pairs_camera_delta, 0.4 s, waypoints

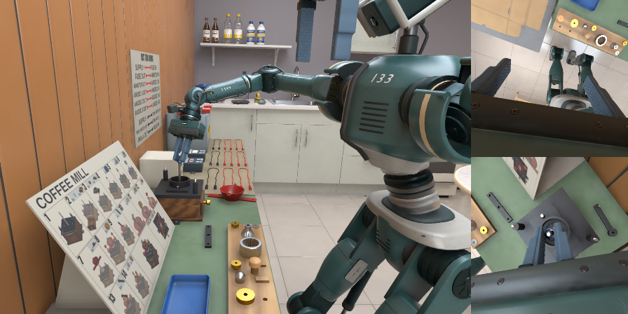R -179 2 1026, -22 95 -21, -92 -13 37, 15. L 112 -140 429, -3 96 26, -16 -27 95, 110. Base. Camera 1224, 3 -96 -26

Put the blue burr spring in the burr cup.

R: position x=-2 y=+57 z=+16 rotation rx=+0.0 ry=+0.1 rz=+0.1 grip=-15 | L: position x=+0 y=+0 z=+0 | base forward=+0 left=+0 turn_left=+0.0
